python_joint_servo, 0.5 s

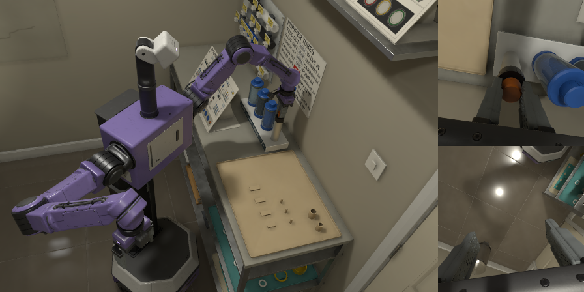R joints 170 78 42 108 0 -156 95, 379 -409 401, 0 0 -100, 0 100 0, 94. L joints 157 19 -53 101 26 -59 7, 329 602 220, 0 0 -100, -79 62 0, 27. Torso joints 825. Base. Camera 817 -725 1366, -37 59 -72, 81 59 7
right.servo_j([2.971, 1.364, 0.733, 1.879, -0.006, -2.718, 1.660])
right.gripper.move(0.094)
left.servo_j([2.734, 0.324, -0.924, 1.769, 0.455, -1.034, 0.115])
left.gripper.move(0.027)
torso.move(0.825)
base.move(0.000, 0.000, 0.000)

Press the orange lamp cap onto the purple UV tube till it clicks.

right.servo_j([2.968, 1.361, 0.736, 1.878, -0.008, -2.715, 1.657])
left.servo_j([2.723, 0.335, -0.918, 1.770, 0.452, -1.014, 0.109])
left.gripper.move(0.000)
